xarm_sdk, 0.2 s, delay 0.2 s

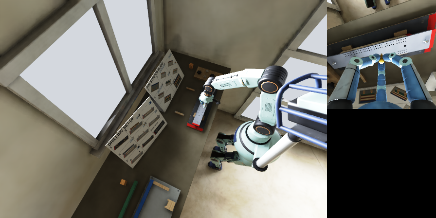R 364 -55 110, -2 -1 -100, 70 71 -2, 9, tips 0 -12 146, 11 6 146, -11 6 146. Base. Camera 343 646 1238, 23 -42 -88, -90 -43 -3
arm.set_servo_cartesian([363.9, -55.0, 110.1, -178.9, -0.1, 135.4])
arm.set_gripper_position(52)
arm.move_thumb(0.0, -12.2, 146.1)
arm.move_index(10.7, 5.9, 145.9)
arm.move_middle(-10.9, 6.4, 146.3)
base.move(0.0, 0.0, 0.0)

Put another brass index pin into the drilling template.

arm.set_servo_cartesian([368.7, 16.0, 99.8, -179.4, -0.7, 139.6])
arm.set_gripper_position(0)
arm.move_thumb(0.0, -3.1, 141.5)
arm.move_index(-0.4, -0.2, 139.8)
arm.move_middle(1.4, -0.3, 139.0)
base.move(0.0, 0.1, 0.0)
